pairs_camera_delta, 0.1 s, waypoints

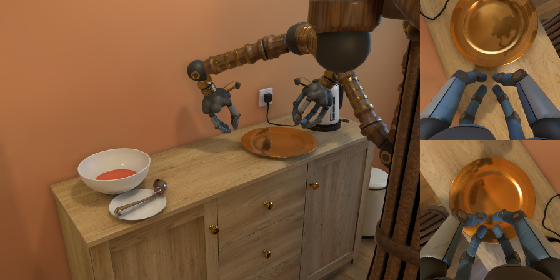R 382 -79 1693, -45 79 43, 64 -6 77, 26, tips 0 -23 179, 22 0 179, 0 23 179, -23 0 179. L 85 -59 1689, 47 74 48, 74 -4 -67, 25, tips 0 22 179, 22 0 179, 0 -23 179, -23 0 179. Camera 1526, -3 -92 -40

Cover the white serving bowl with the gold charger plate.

R: position x=+16 y=+0 z=+7 rotation rx=+0.0 ry=-0.1 rz=-0.2 grip=+1 thumb thumb_x=+0 thumb_y=+0 thumb_z=+0 index index_x=+0 index_y=+0 index_z=+0 middle middle_x=+0 middle_y=+0 middle_z=+1 ring ring_x=+0 ring_y=+0 ring_z=+0 | L: position x=+10 y=+2 z=+9 rotation rx=+0.2 ry=+0.6 rz=-0.2 grip=+1 thumb thumb_x=+0 thumb_y=+0 thumb_z=+0 index index_x=+0 index_y=+0 index_z=+0 middle middle_x=+0 middle_y=+0 middle_z=+0 ring ring_x=+0 ring_y=+0 ring_z=+0
